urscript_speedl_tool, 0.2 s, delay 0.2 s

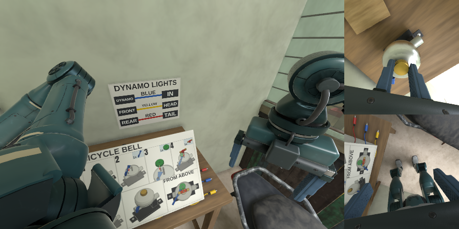R 194 252 168, 0 100 0, 79 0 -62, 110. L -488 454 194, -1 100 0, 84 0 -54, 26. Base. Camera 589, 0 51 86, 100 0 0

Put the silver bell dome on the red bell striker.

speedl(in_tool([0.000, 0.000, 0.000, 0.00, 0.00, 0.00]), a=5) # right
rq_move(0) # right
speedl(in_tool([0.000, 0.000, 0.000, 0.00, 0.00, 0.02]), a=5) # left
rq_move(161) # left
set_base([0.000, 0.000, 0.00])
